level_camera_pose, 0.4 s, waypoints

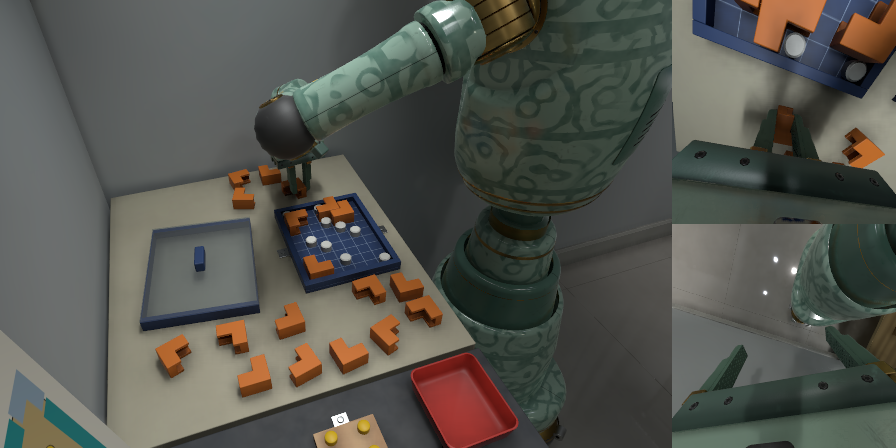R 479 715 1129, 18 96 -19, -65 -3 -76, 110. L -84 632 907, 1 100 1, -90 1 -44, 22. Base. Camera 1410, 0 64 77, 100 0 0
R620679532518596481435497424110 L479658477501600501410501456022 B500500500

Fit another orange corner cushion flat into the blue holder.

R620679532518596480435497424110 L479655477501600501410501456019
